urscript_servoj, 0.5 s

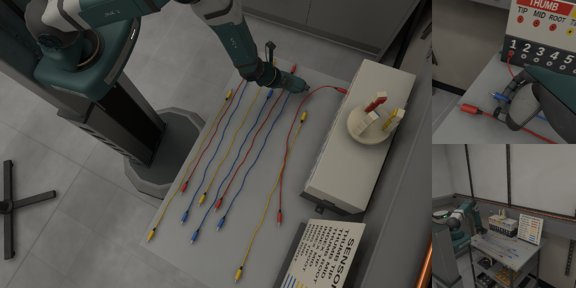R joints -19 70 97 -32 43, 619 232 11, 10 47 -87, 97 -24 -2, 0, tips 19 35 106, 19 57 107, 7 44 63. Torso joints 809. Base. Camera 642 -305 945, -22 25 -94, 94 33 -13
servoj([-0.3371, 1.2173, 1.6920, -0.5525, 0.7558])
rq_move(255)
set_thumb([0.019, 0.035, 0.106])
set_index([0.019, 0.057, 0.107])
set_middle([0.007, 0.044, 0.063])
set_torso([0.809])
set_base([0.000, 0.000, 0.0000])

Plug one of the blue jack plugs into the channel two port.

servoj([-0.3194, 1.0702, 1.7446, -0.3747, 1.0680])
rq_move(254)
set_thumb([0.019, 0.044, 0.102])
set_index([0.021, 0.047, 0.103])
set_middle([0.007, 0.045, 0.063])
set_base([0.000, 0.000, 0.0003])
